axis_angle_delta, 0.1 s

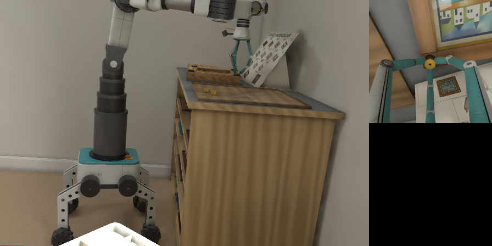R 581 -136 867, 1 0 -100, 85 53 0, 19, tips 0 -18 199, 14 8 199, -13 7 199. Base. Camera -66 -1784 1016, 23 94 -23, 97 -22 8

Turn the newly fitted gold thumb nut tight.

position: 0.0 0.0 0.1; rotation: 0.00 0.00 -1.00 29.5; gripper: 0.5; thumb: 0.0 0.8 -0.2; index: -1.1 -0.7 -0.4; middle: 1.0 -0.6 -0.4
base: 0.0 0.0 0.0
